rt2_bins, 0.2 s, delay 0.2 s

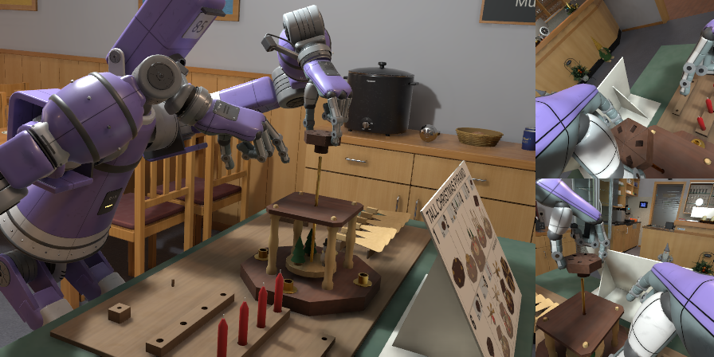R 487 -129 278, 8 55 -83, 96 20 22, 59, tips 15 -4 124, 15 97 125, 6 43 75, -10 41 66. L 555 1 314, 0 0 -100, -86 51 0, 39, tips 15 -10 124, 15 -85 125, 6 -44 67, -10 -42 59. Base. Camera 913 -962 485, -42 87 -25, 89 45 6

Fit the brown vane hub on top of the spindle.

0 128 128 128 128 128 128 98 128 128 128 128 128 128 128 128 128 128 128 128 128 128 125 128 128 129 191 128 128 128 128 128 128 128 128 128 128 128 128 128 128 128
